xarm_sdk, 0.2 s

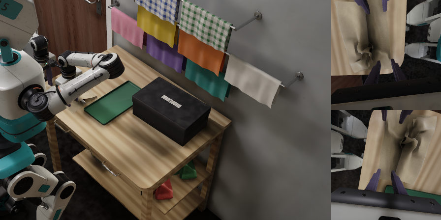R 312 -47 33, 1 0 -100, 99 11 1, 39. L 289 127 34, 0 0 -100, -99 -12 0, 38. Base. Camera -542 -1353 1480, 55 46 -70, 69 -72 7
right.set_servo_cartesian([312.4, -47.5, 33.1, 179.7, -0.1, 96.4])
right.set_gripper_position(258)
left.set_servo_cartesian([288.7, 126.9, 33.9, -179.8, 0.1, -83.3])
left.set_gripper_position(254)
base.move(0.0, 0.0, 0.0)

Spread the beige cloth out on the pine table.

left.set_servo_cartesian([288.8, 126.8, 34.0, -179.8, 0.1, -83.3])
base.move(-0.2, -0.1, 0.0)
